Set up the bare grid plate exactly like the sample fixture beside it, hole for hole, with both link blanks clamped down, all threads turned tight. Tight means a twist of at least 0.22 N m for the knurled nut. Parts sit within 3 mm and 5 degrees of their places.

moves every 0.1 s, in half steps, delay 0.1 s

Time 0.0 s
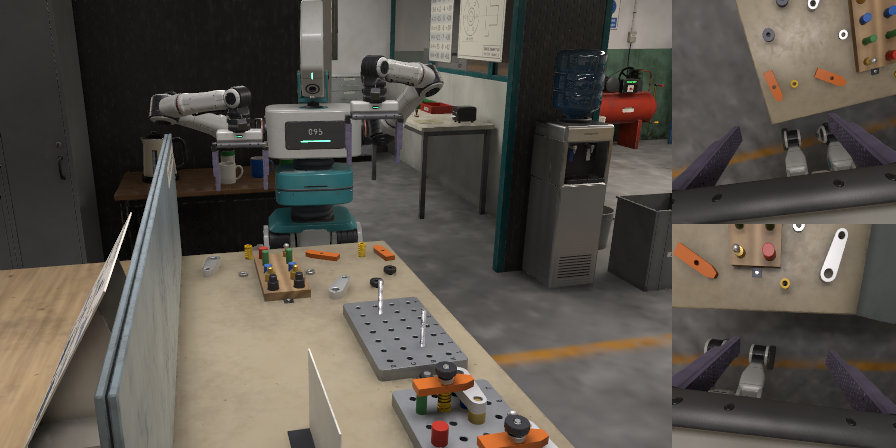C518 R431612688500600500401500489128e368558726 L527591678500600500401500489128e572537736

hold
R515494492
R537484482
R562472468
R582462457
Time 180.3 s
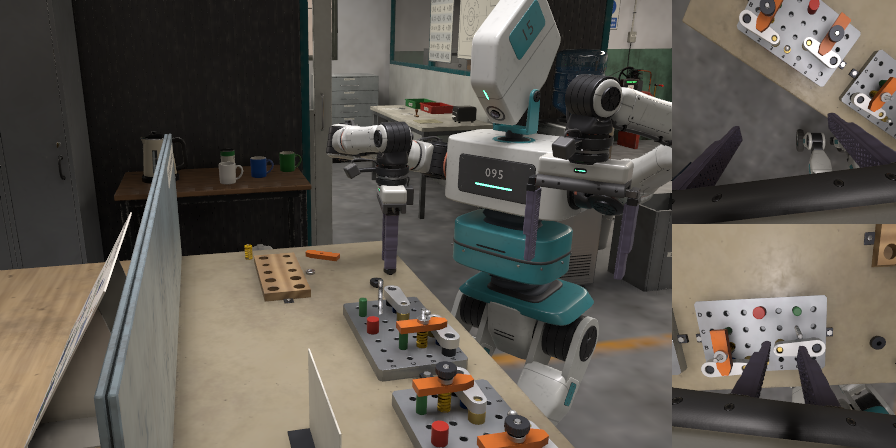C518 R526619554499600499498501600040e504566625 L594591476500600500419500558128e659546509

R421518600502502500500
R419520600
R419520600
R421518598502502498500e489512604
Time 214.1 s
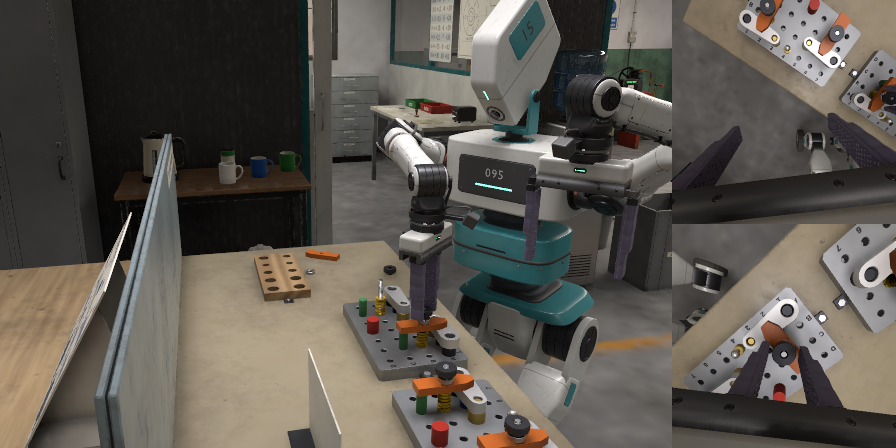C518 R543633521501600500450500414043e537561596 L595591476500600500419500558128e658546509

R500502500500388500500
R500502500500388500500
R500500500500388500500e500502500
R500500500500388500500
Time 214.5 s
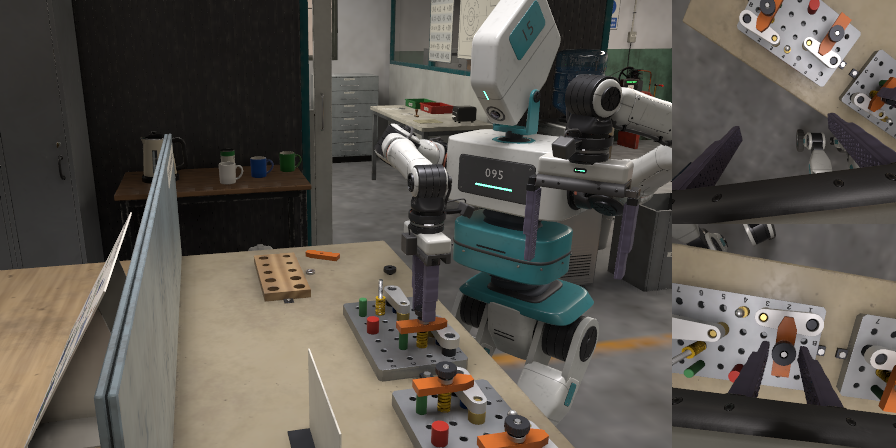C518 R543634521501600500533500406043e535564595 L594591476500600500419500558128e658546509

R502500498498388500500
R502500500498388500500
R498498500500388500500
R498500500500388500500
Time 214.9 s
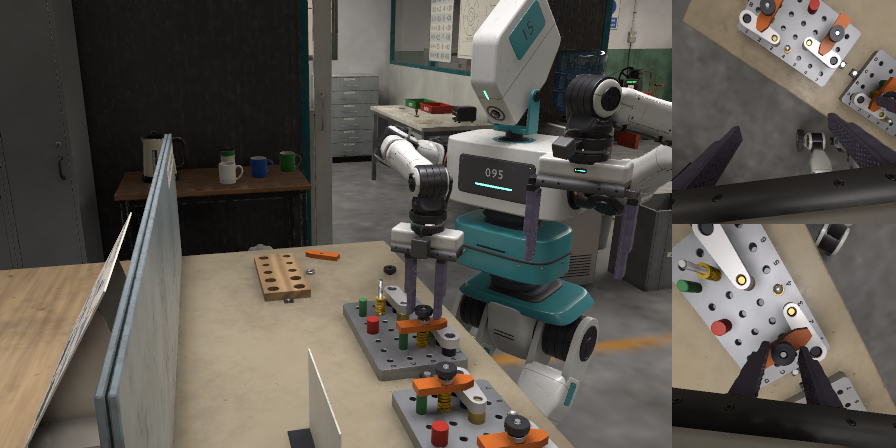C518 R543634521500600500593500463043e535564596 L595591476500600500419500558128e659546509

R500502500500388500500
R500500500500388500500
R500500500500388500500
R500500500500388500500
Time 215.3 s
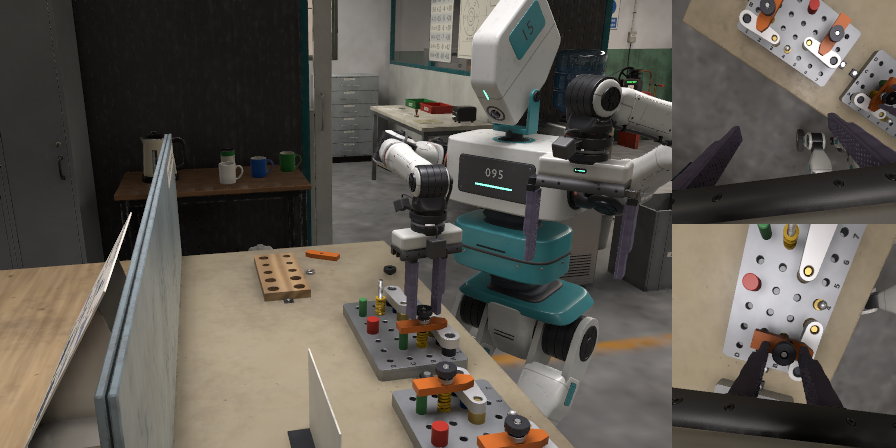C518 R543634521500600500589500546043e534566595 L594591476500600500419500558128e659546509

R500500500500388500500
R500500500500388500500
R500500500500388500500
R500500500500388500500
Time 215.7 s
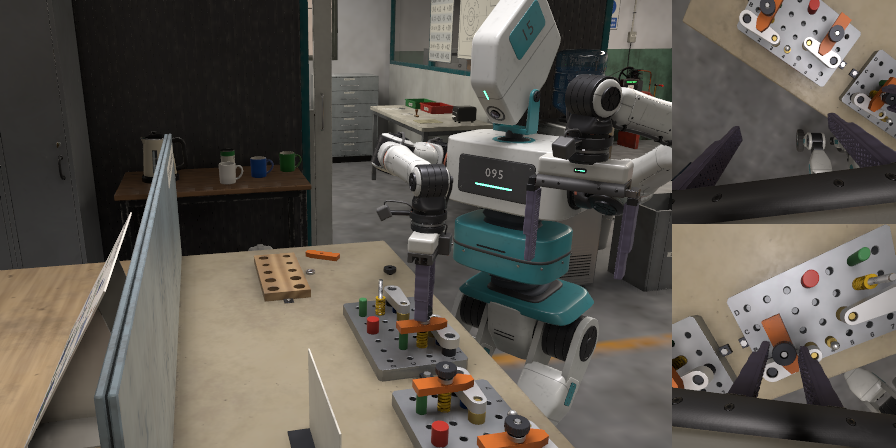C518 R543634521500600500523500597043e533568595 L595591476500600500419500558128e659546509

R500500500500388500500
R500500500500388500500
R500500500500388500500
R500500500500388500500
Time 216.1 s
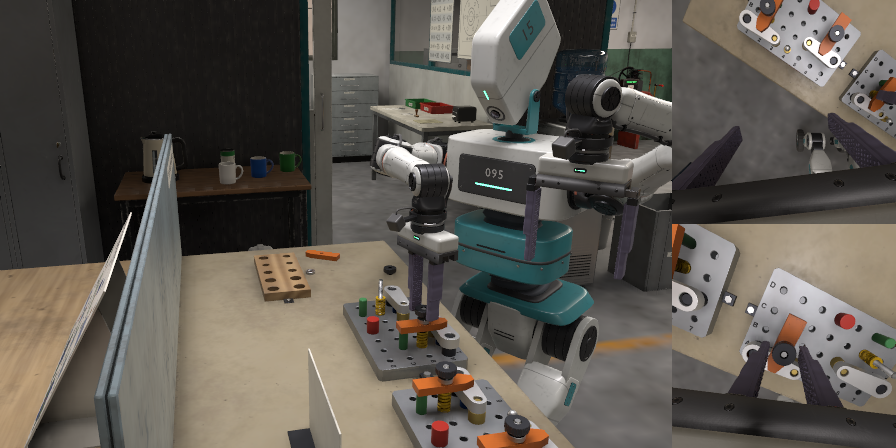C518 R543633521500600499441500581043e532570596 L595591476500600500419500558128e659546509

R500500500500388500500
R500500500500390502460
R500500500500418502460
R500500500500464500460
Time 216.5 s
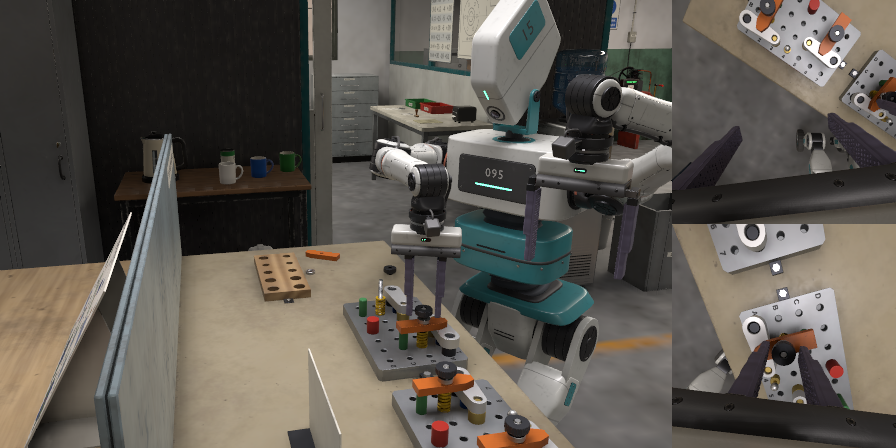C518 R543633521500600499400500509043e532571596 L594591476500600500419500558128e658546509

hold
R500500500500500500490
R500500500500530500490e505492497
R500502500500576500490
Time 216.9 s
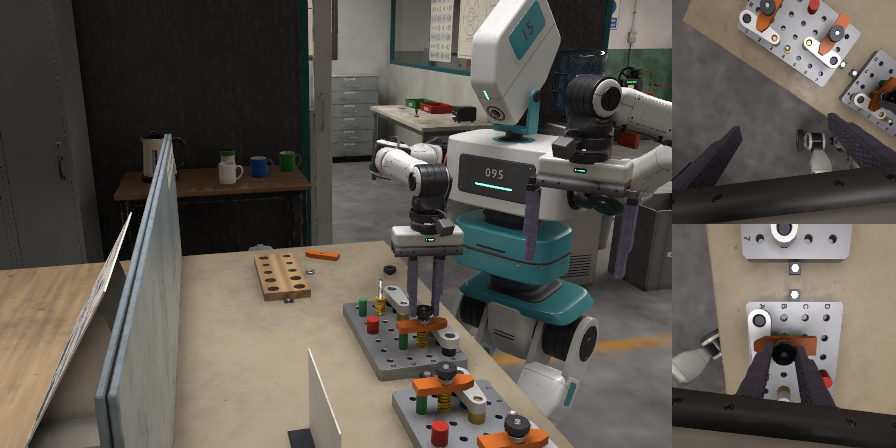C518 R543633521500600499400500496033e532570595 L594591476500600500419500558128e658546509

R500502500500604500500
R500502500500610500500
R500502500500612500500
R500502500500612500500
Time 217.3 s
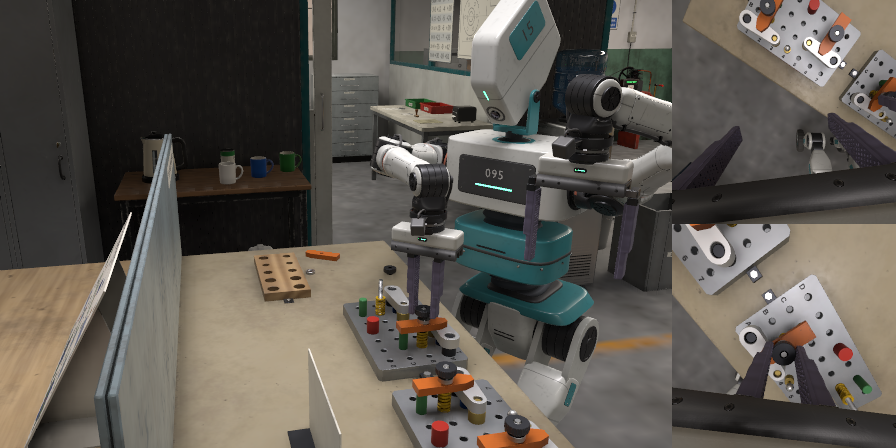C518 R543633521499600499419500558033e532569596 L595591476500600500419500558128e658546509

R500502500500612500500
R500502500500612500500
R500502500500612500500
R500502500500612500500
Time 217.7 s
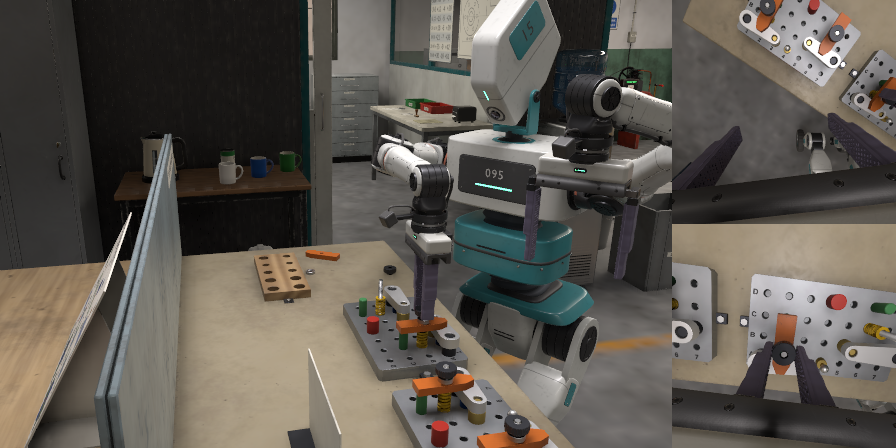C518 R543633521499600500491500600033e533569595 L595591476500600500419500558128e658546509

R500502500500612500500e506488501
R500502500500612500500
R500502500500612500500
R500502500500612500500
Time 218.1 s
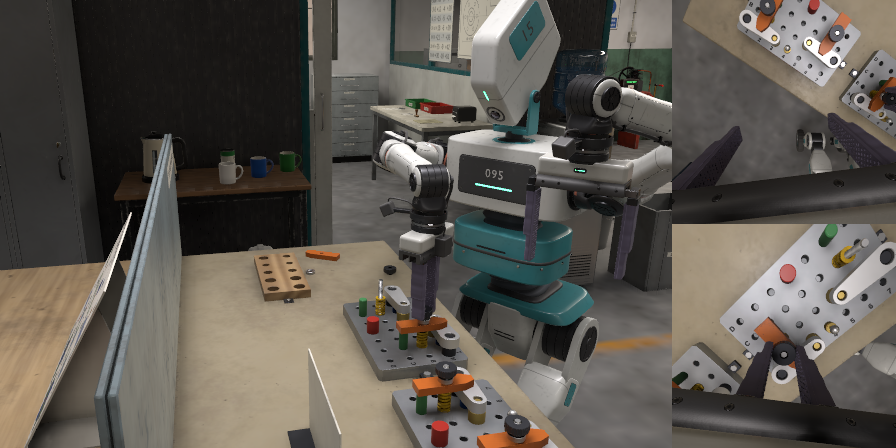C518 R543634521500600500569500572033e534567595 L595591476500600500419500558128e658546509

R500502500500612500500
R500502500500612500500
R500502500500612500500
R500502500500612500500
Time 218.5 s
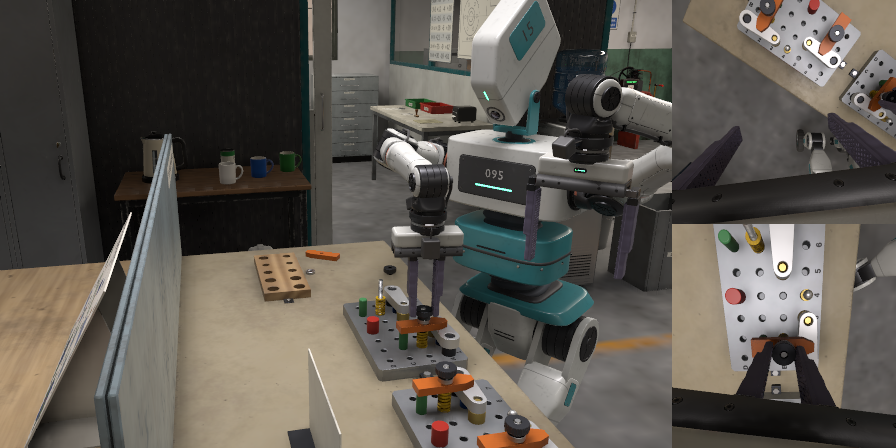C518 R543634521500600501600500495033e535566595 L595591476500600500419500558128e658546509

R500502500500612500500
R500502500500612500500
R500502500500612500500
R500502500500612500500
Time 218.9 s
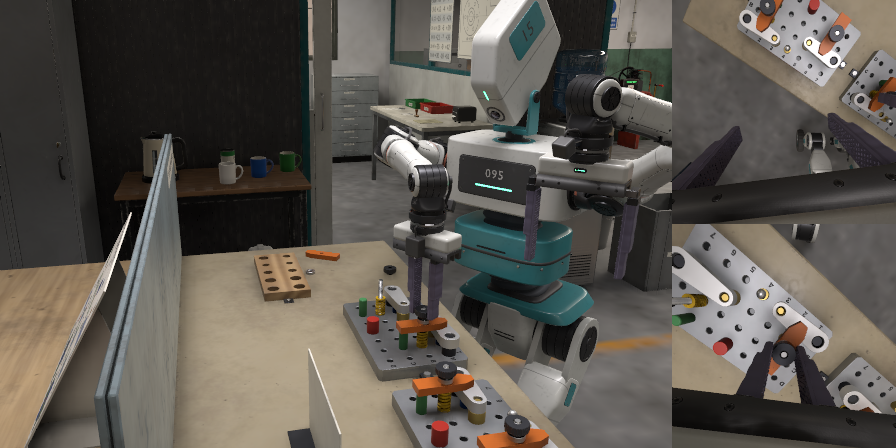C518 R543634521501600500561500421033e535564596 L595591476500600500419500558128e658546509

R500502500500612500500e506486499
R500502500500612500500
R500502500500612500500
R500502500500612500500
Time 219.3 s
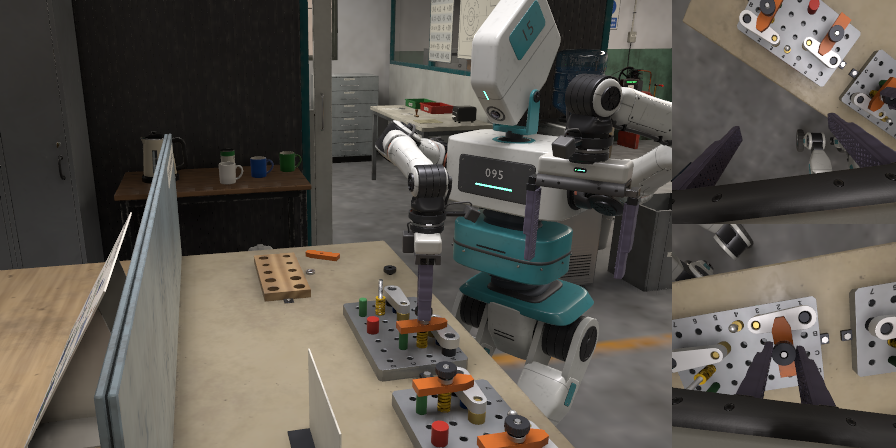C518 R543634521501600500480500402033e536561596 L595591476500600500419500558128e658546509

R500502500500610500500
R500502500502610500500
R500500500502582500500
R500500500500538500500
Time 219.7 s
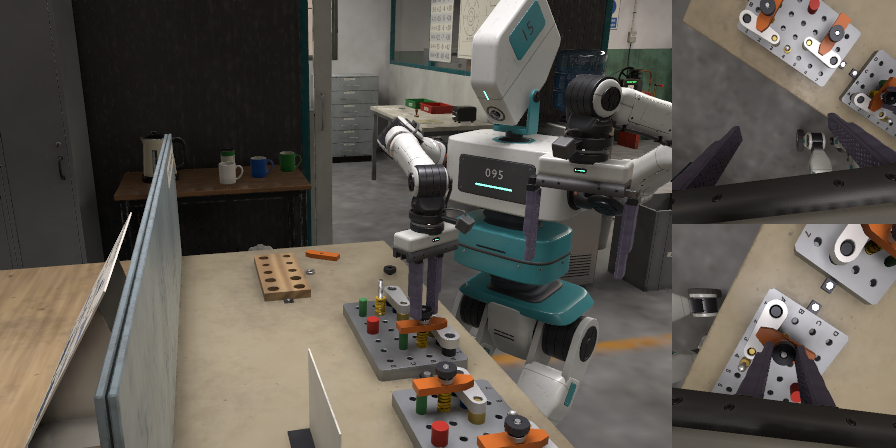C518 R543634521500600499413500450033e538559596 L595591476500600500419500558128e658546509

hold
hold
R500500500500500500510
hold
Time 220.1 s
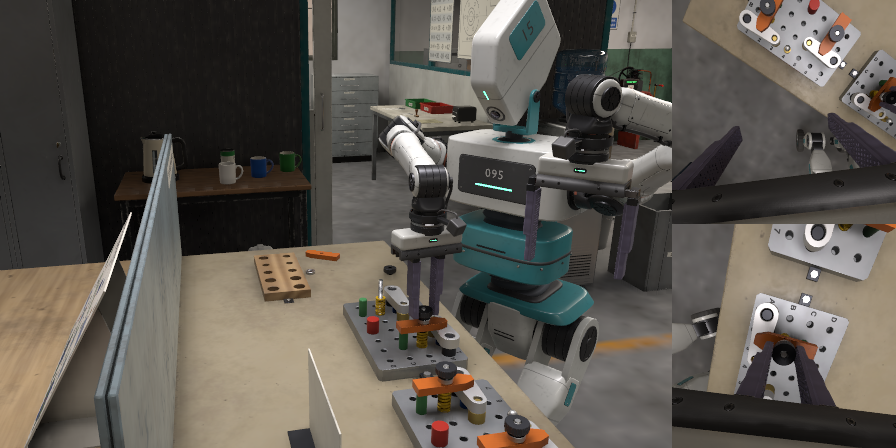C518 R543634521500600500406500465033e538559596 L595591476500600500419500558128e658546509

hold
hold
R500500500500498500500
R500500500500470500500
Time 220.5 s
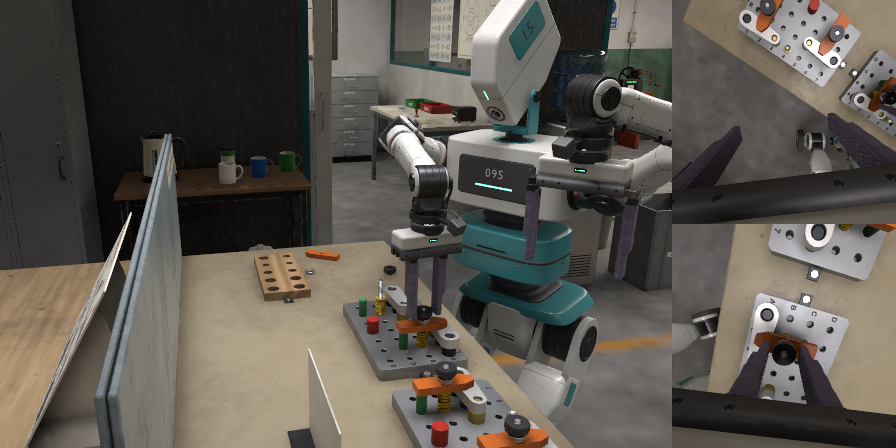C518 R543634521500600500406500465043e538559596 L595591476500600500419500558128e658546509

R500500500500424500500
R498500500500396500500
R498500500500390500500
R500500500500388500500
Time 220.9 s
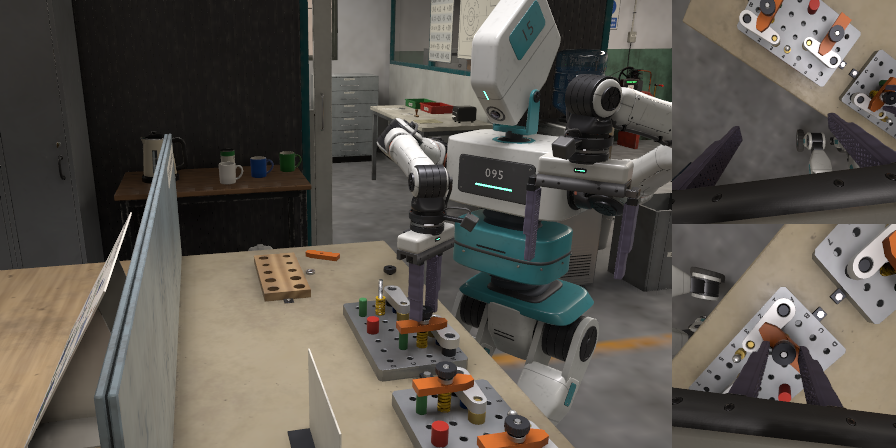C518 R543634521500600500442500419043e537560596 L594591476500600500419500558128e658546509

R502500500500388500500
R500502500500388500500
R500502500500388500500
R500500500500388500500e500502500
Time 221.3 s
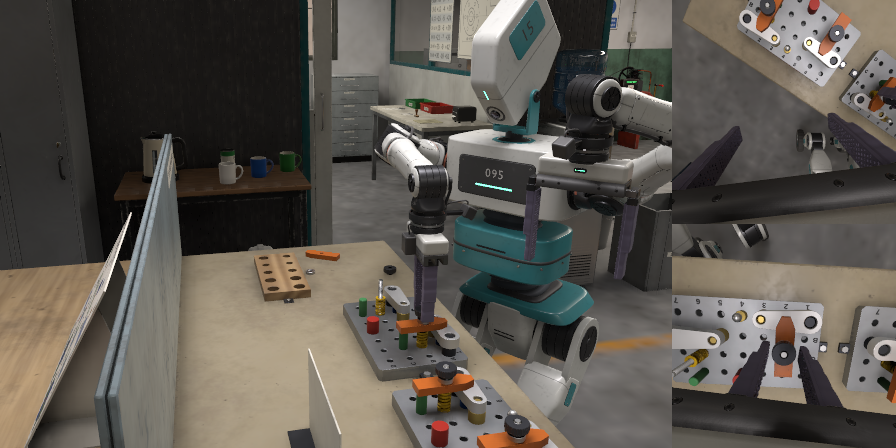C518 R543634521501600500523500403043e536563596 L595591476500600500419500558128e658546509

R500500500500388500500
R500500500500388500500
R500500500500388500500
R500500498500388500500
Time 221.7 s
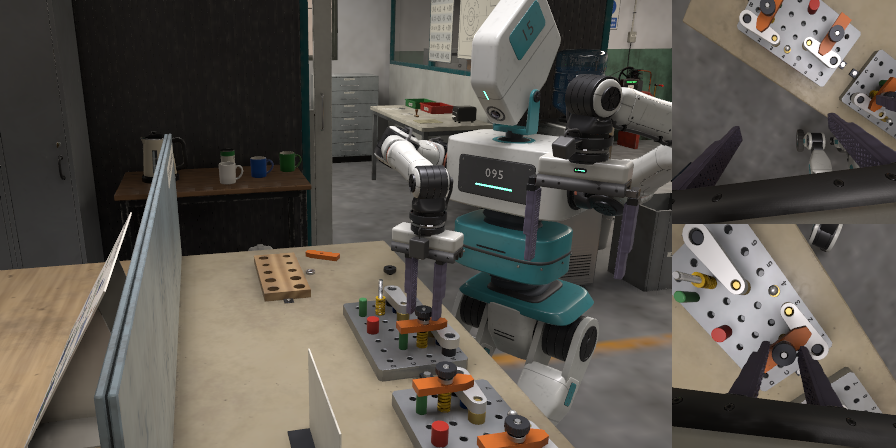C518 R543634521500600501589500454043e535564595 L595591476500600500419500558128e658546509

R500500500500388500500
R500500500500388498500
R500500500500388498500
R500500500500388500500
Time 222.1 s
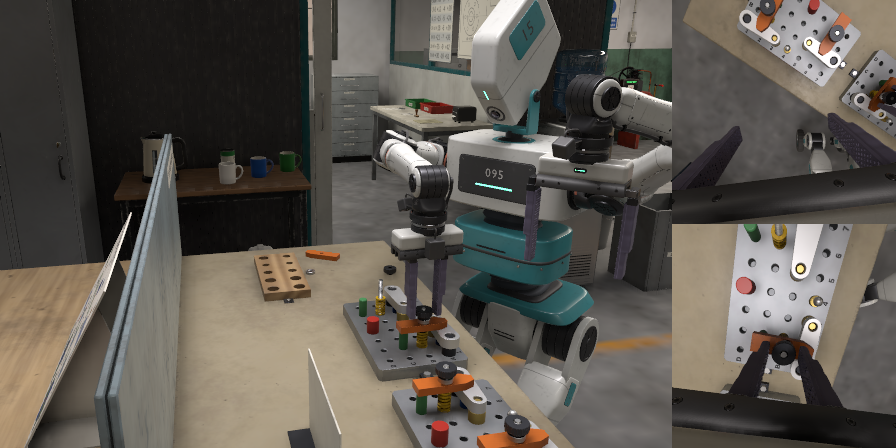C518 R543634521500600501593500537043e534566595 L595591476500600500419500558128e658546509

R500500500500388500500
R500500500500388500500
R498500500500388500500
R500500500500388500500
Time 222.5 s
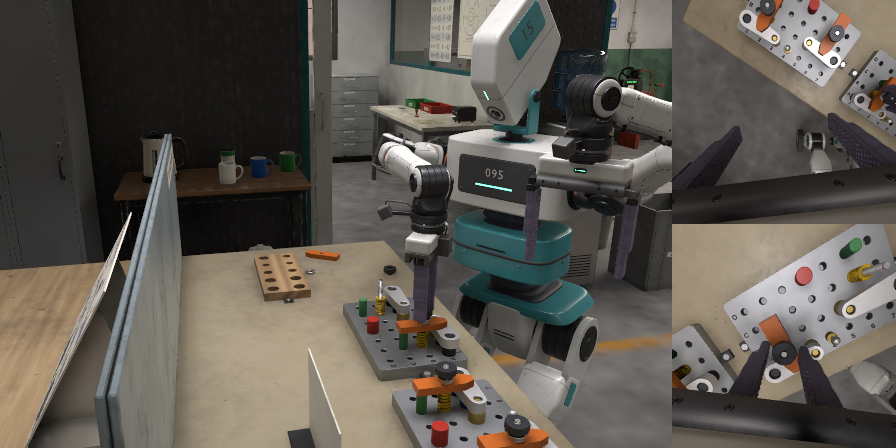C518 R543634521499600500532500595043e533568595 L595591476500600500419500558128e658546509

R500500500500388500500
R500500500500388500500
R500500500500390500500
R500502500500390500500
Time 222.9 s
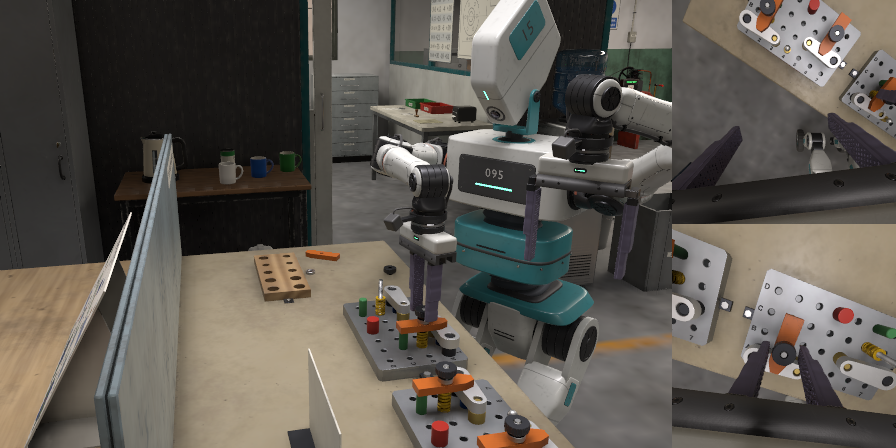C518 R543634521500600499449500586043e532569595 L595591476500600500419500558128e658546509

R500500500500388500500
R500500500500388500500
R500500500500388500460
R500500500500418500460
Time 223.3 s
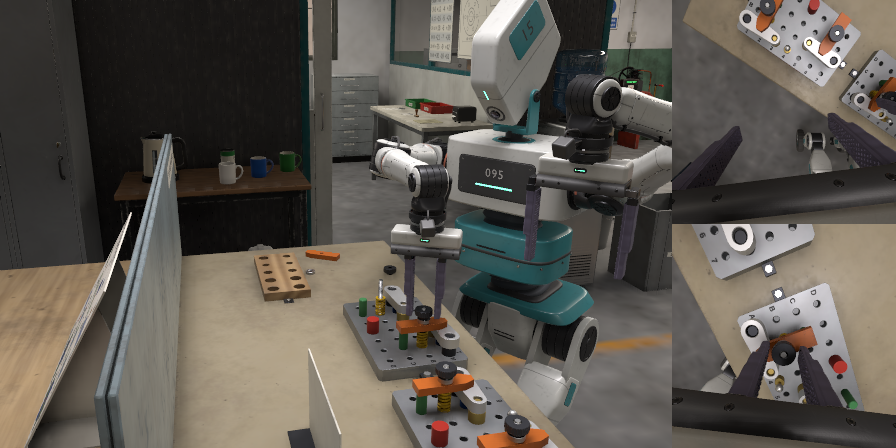C518 R543634521500600499402500519043e532571596 L595591476500600500419500558128e658546509

R500500500500464502460
hold
R500500500500500500462
hold
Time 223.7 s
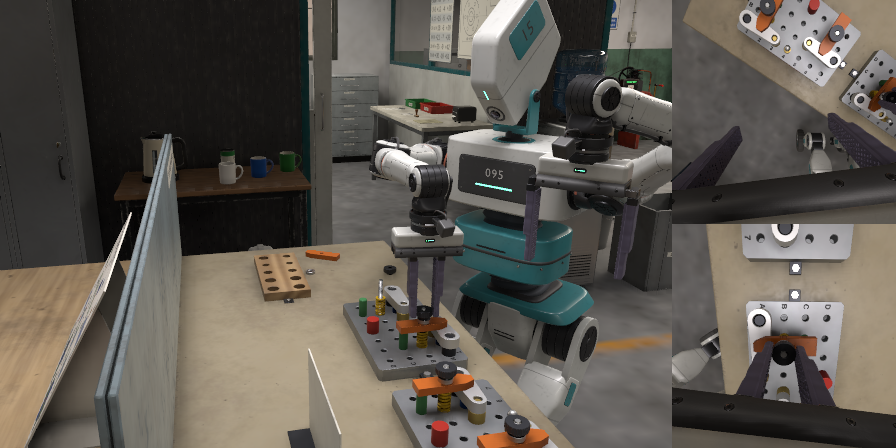C518 R543634521500600499400500492033e531571596 L595591476500600500419500558128e658546509

hold
R500500500500530500500
R500500500500576500500
R500500500500604500500
R500500500500610500500
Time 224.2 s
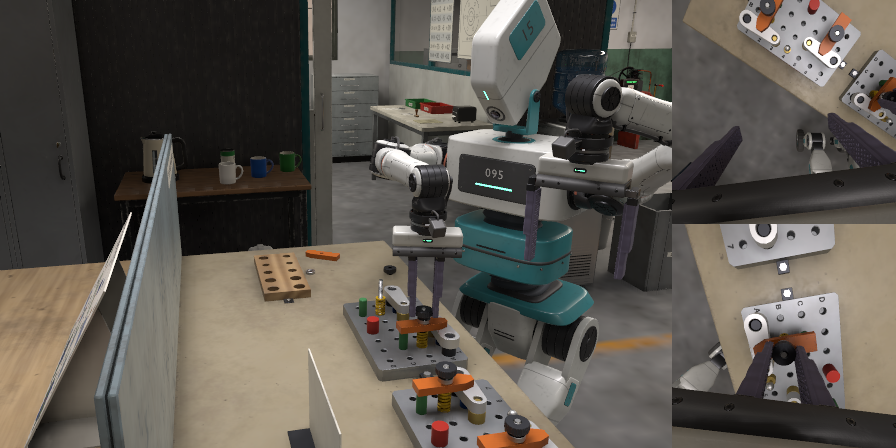C518 R543634521500600499402500519033e532571596 L595591476500600500419500558128e658546509

R500500500500612500500
R500500500500612500500e507490497
R500500500500612500500
R500500500500612500500
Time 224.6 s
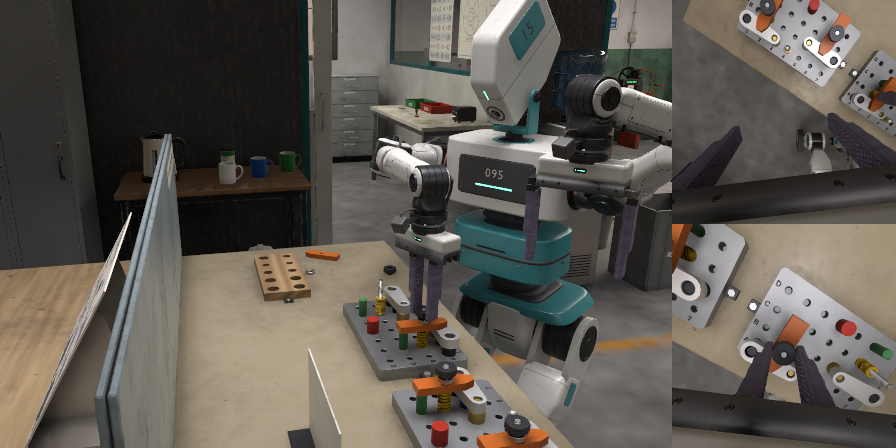C518 R543634521499600500450500586033e532570595 L594591476500600500419500558128e658546509

R500500500500612500500
R500500500500612500500
R500500500500612500500
R500500500500612500500
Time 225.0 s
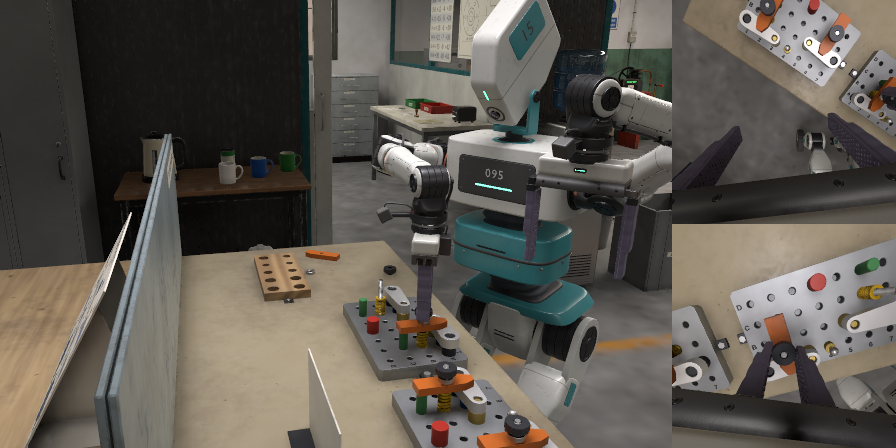C518 R543634521499600500533500595033e533569595 L595591476500600500419500558128e658546509

R500500500500612500500
R500500500500612500500
R500500500500612500500
R500500500500612500500e504488501
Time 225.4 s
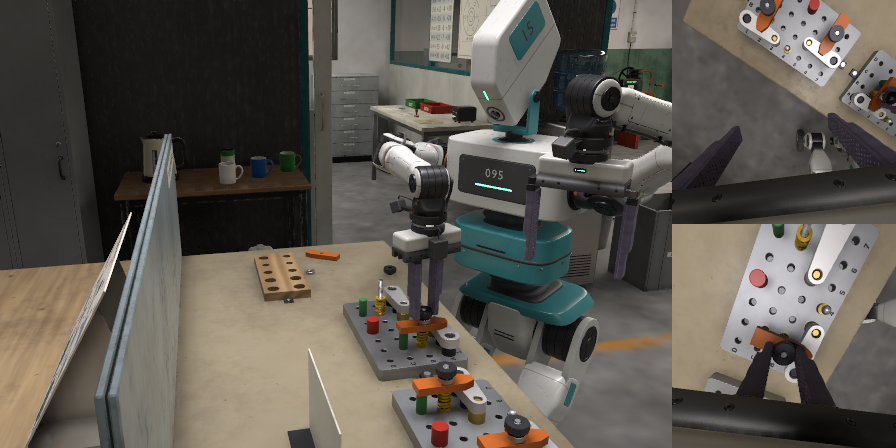C518 R543634521500600501593500537033e534568595 L595591476500600500419500558128e658546509

R500500500500612500500
R500500500500612500500
R500500500500612500500
R500500500500612500500
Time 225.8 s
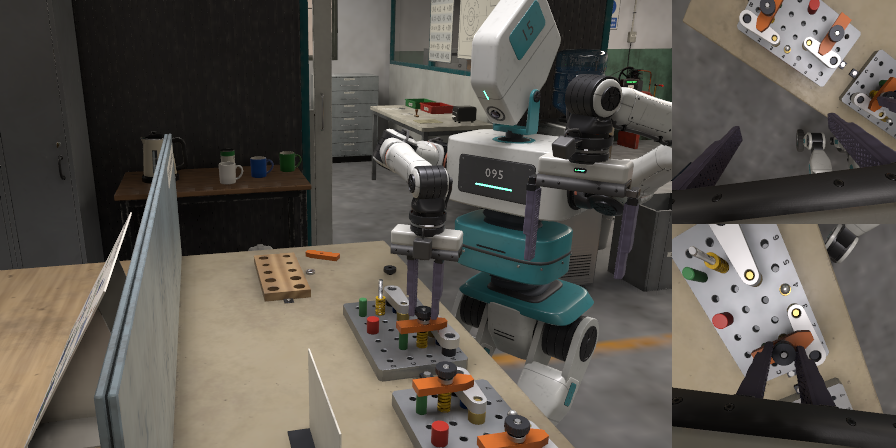C518 R543634521500600500589500454033e534566595 L595591476500600500419500558128e658546509

R500500500500612500500
R500500500500612500500
R500500500500612500500
R500500500500612500500
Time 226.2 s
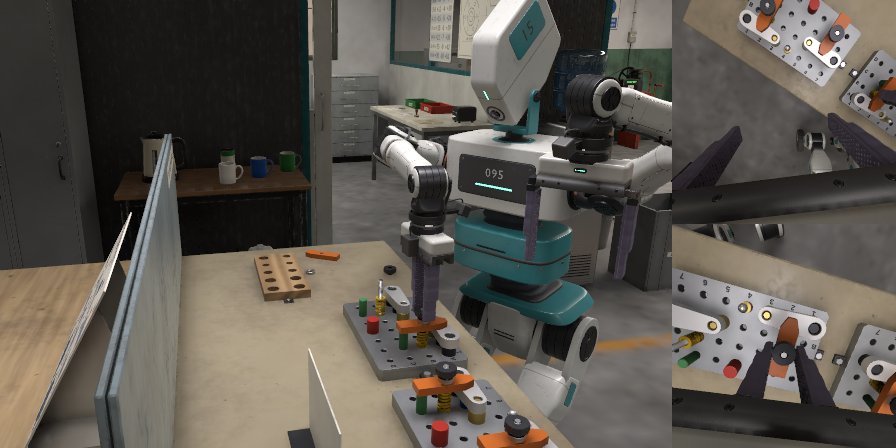C518 R543634521501600500524500403033e535564596 L595591476500600500419500558128e658546509

R500500500500612500500
R500500500500612500500e510484500
R500500500500612500500
R500500500500612500500
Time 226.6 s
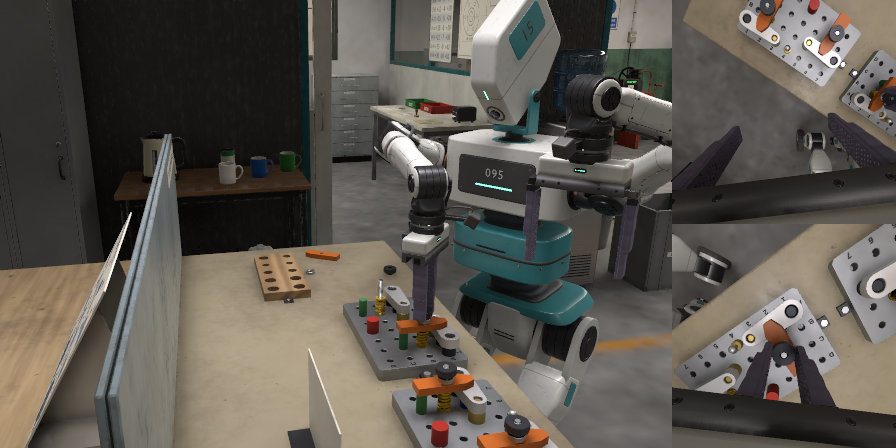C518 R543634521501600499442500419033e536561596 L595591476500600500419500558128e658546509

R500500500500582500500
R500500500500536500500
hold
hold
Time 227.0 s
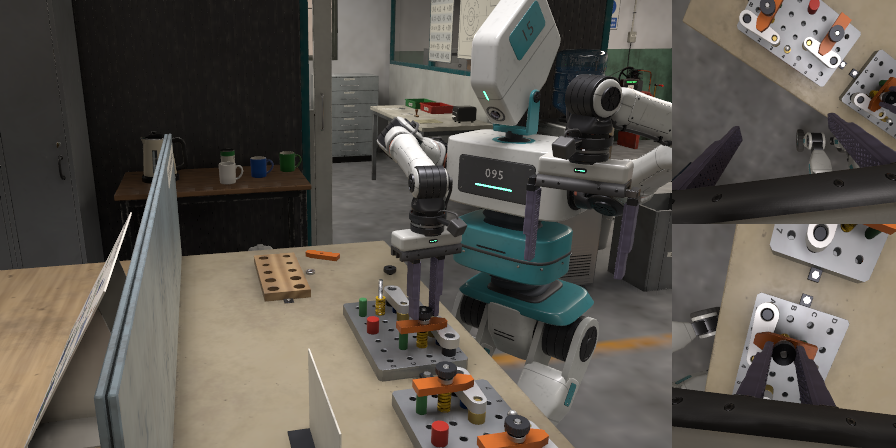C518 R543634521500600499407500464033e537560596 L595591476500600500419500558128e658546509

R500500500500500500510
hold
hold
hold
R500500500500488500500
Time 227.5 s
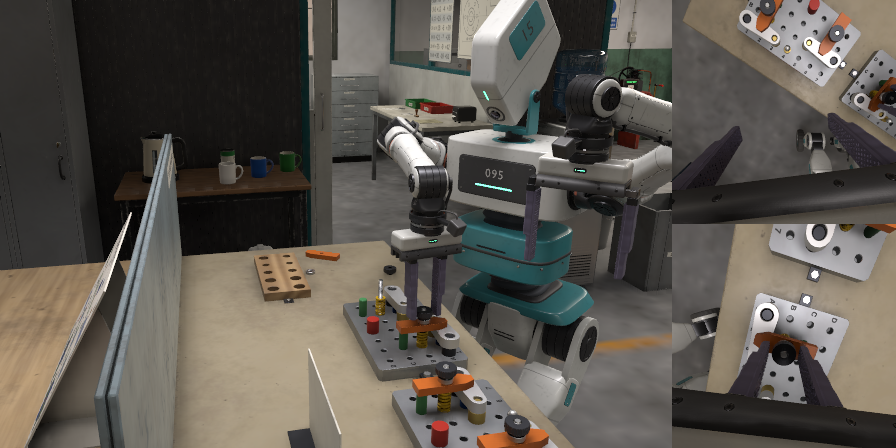C518 R543634521500600499406500465043e537560596 L594591476500600500419500558128e658546509

R500500500500450500500
R500500500500412500500
R500500500500396500500
R500500500500394500500
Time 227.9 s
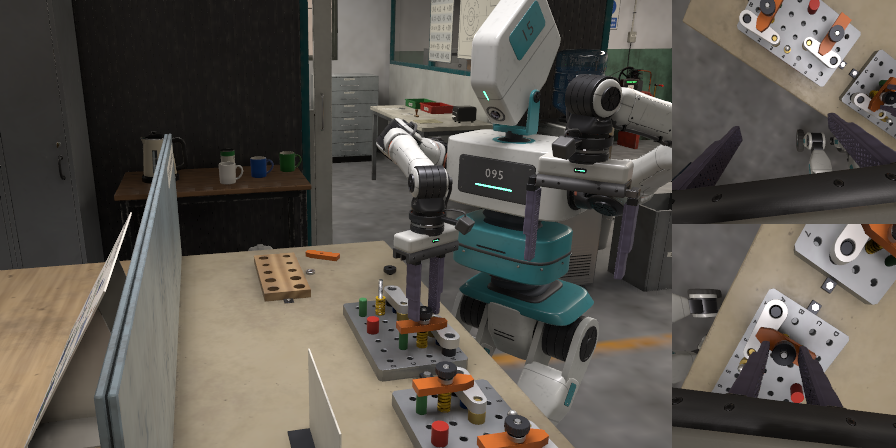C518 R543634521501600499425500434043e536561596 L595591476500600500419500558128e658546509

R500500500500392500500
R500500500500392500500
R500500500500394502500
R500500500500394502500
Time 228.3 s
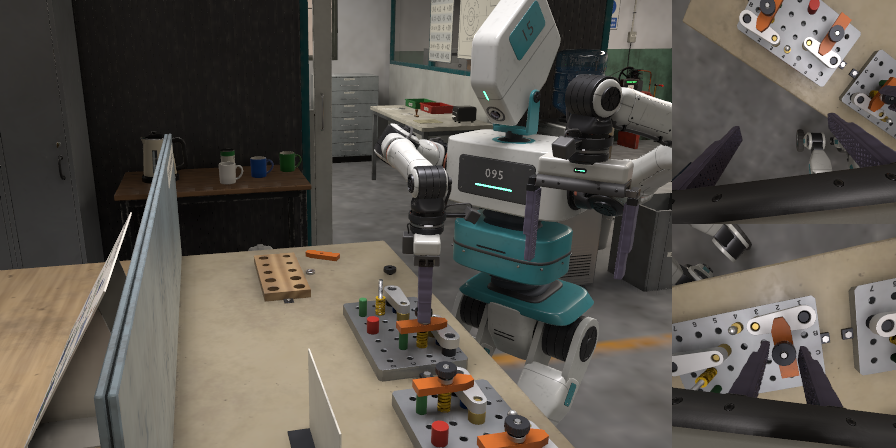C518 R543634521501600500498500400043e535563596 L595591476500600500419500558128e658546509

R500500500500392500500
R500500500500392498500
R498500500500394500500
R498500500500394500500
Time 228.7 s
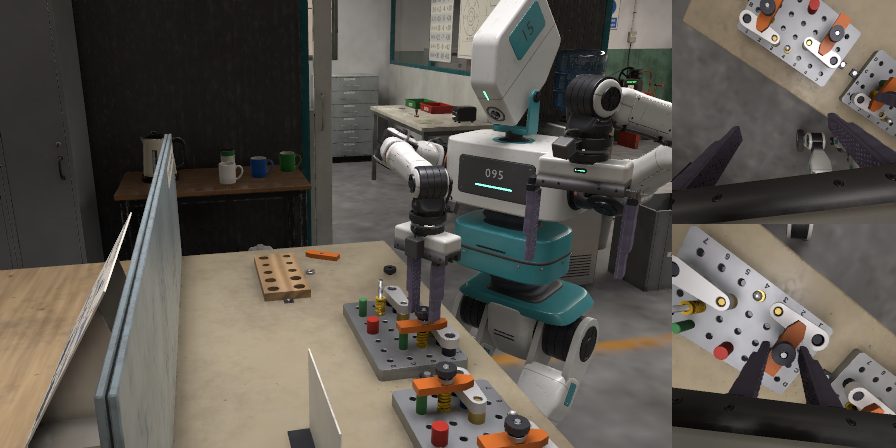C518 R543634521501600501572500430043e535566595 L595591476500600500419500558128e658546509

R500500500500394500500
R500500500500404500460
R500500500500442500460
R500500500500482500460
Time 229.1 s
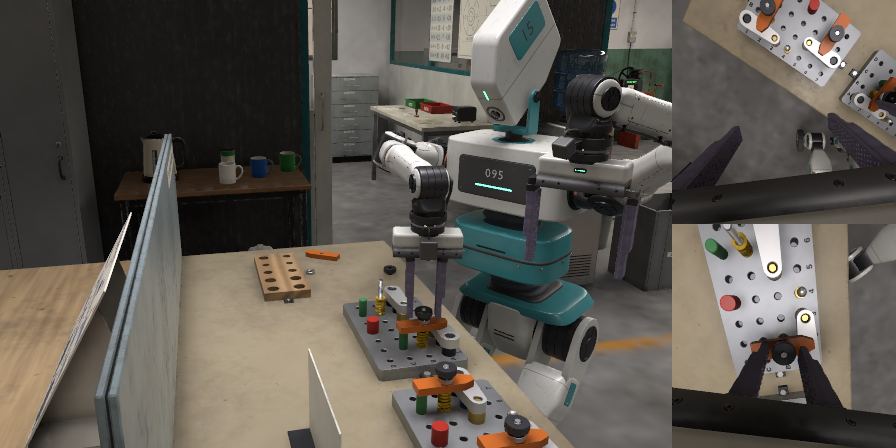C518 R543634521500600501600500501043e534567595 L595591476500600500419500558128e658546509

hold
R500502500500500500467
hold
R500502500500512500500
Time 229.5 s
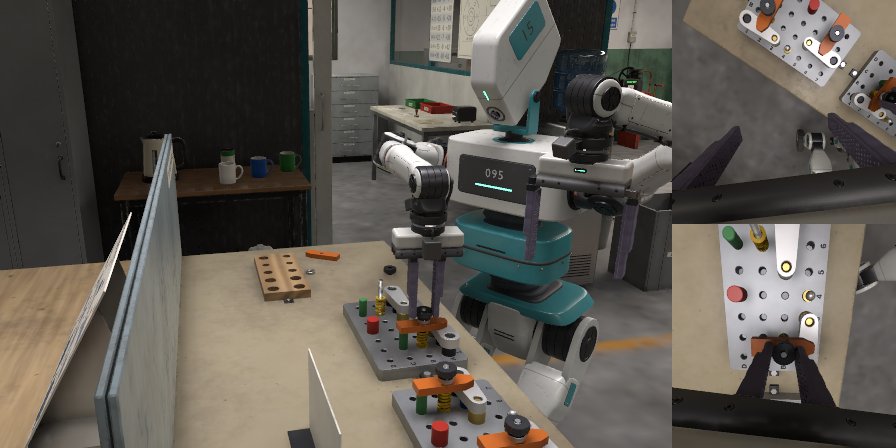C518 R543634521500600501600500510033e534567595 L595591476500600500419500558128e658546509

R500502500500554500500e504490501
R500502500500594500500
R500502500500610500500
R500502500500612500500
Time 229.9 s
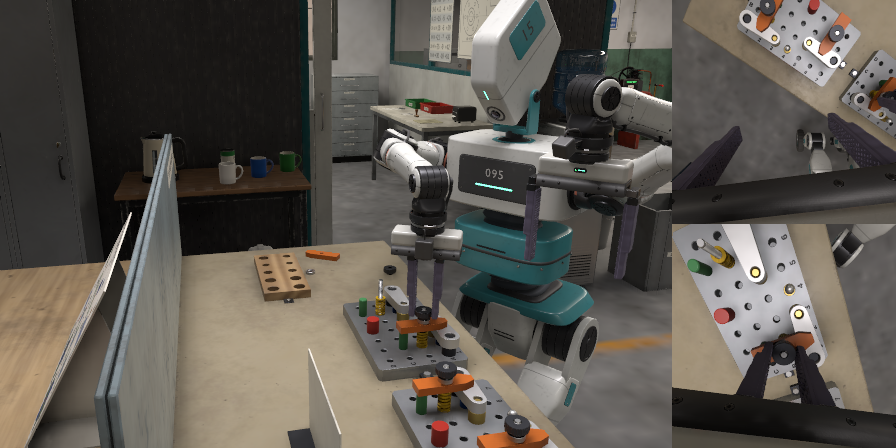C518 R543634521500600501592500461033e535566595 L595591476500600500419500558128e658546509

R500502500500614500500
R500502500500610500500
R500502500500592500500
R500502500500576500500
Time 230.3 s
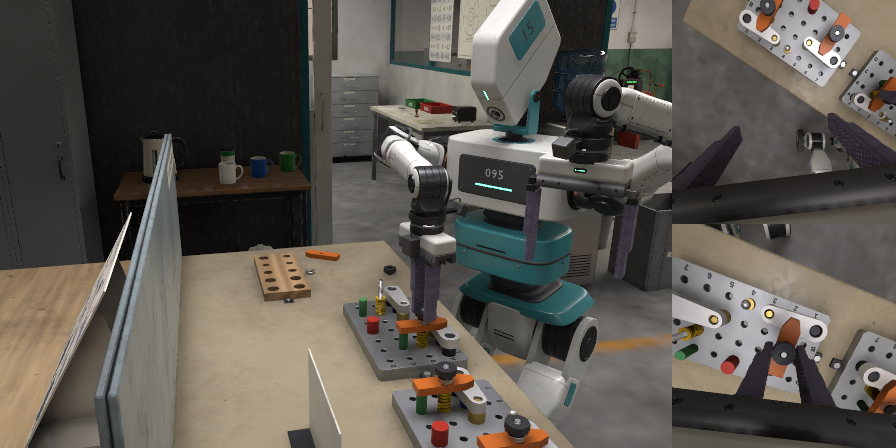C518 R543634521501600500533500406033e535564595 L595591476500600500419500558128e658546509

R500502500500570500500
R500500500500570500500
R500500500500568500500
R500500500500568500500
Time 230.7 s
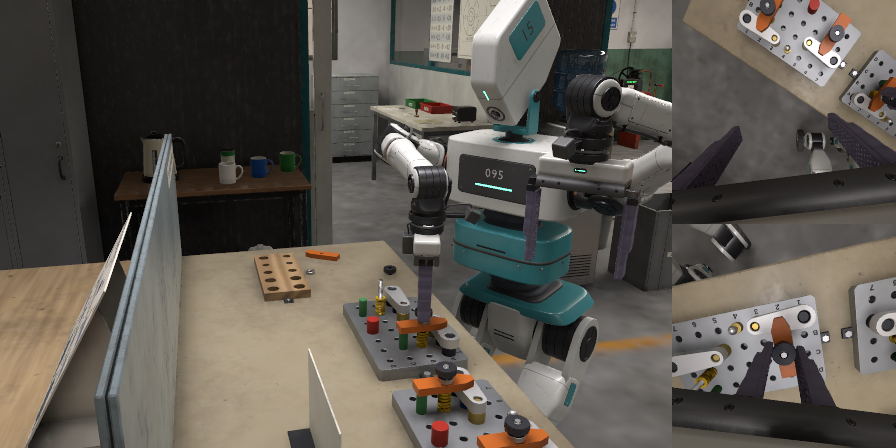C518 R543634521501600500481500402033e535563596 L595591476500600500419500558128e658546509

R500500500500570500500
R500500500500570500500
R500500500500570500500
R500500498500564500500
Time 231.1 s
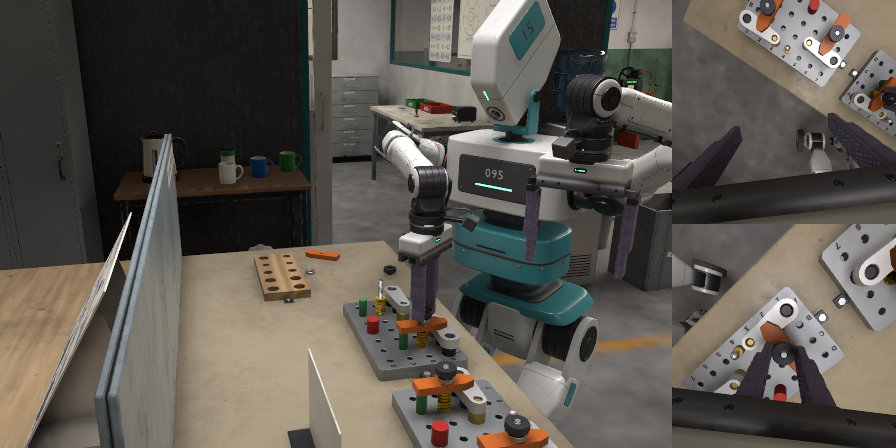C518 R543634521500600499434500424034e536562596 L595591476500600500419500558128e658546509

R500500500500538500500
hold
hold
R500500500500502500511
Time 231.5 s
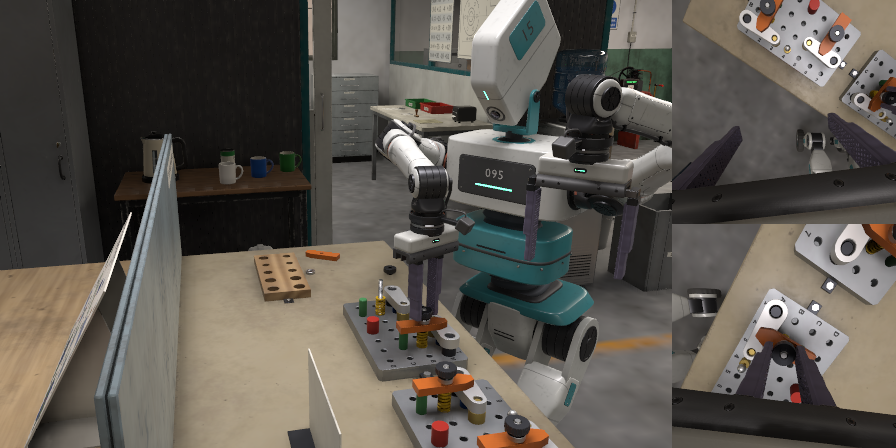C518 R543634521500600499419500441033e536561596 L595591476500600500419500558128e658546509

hold
hold
hold
hold
hold
